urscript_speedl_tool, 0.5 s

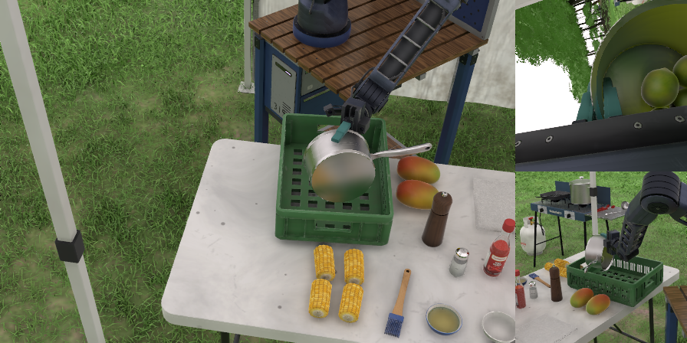R 210 1155 1325, -49 -2 -87, 0 100 -3, 9. Camera 1408, 1 69 72, 100 -1 0

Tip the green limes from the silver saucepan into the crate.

speedl(in_tool([0.039, -0.033, -0.052, 0.31, 0.00, 0.23]), a=5)
rq_move(255)
